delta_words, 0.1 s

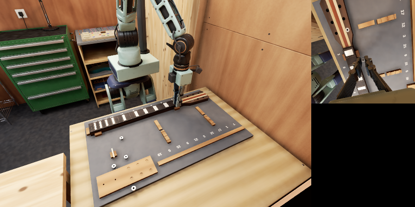R 105 477 588, 0 100 -1, 41 -1 -91, 13. Base. Camera 561, 0 64 77, 100 1 0

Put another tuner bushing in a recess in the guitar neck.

R right 29 down 1 away 42 tipaway 0 close 13 B500500500
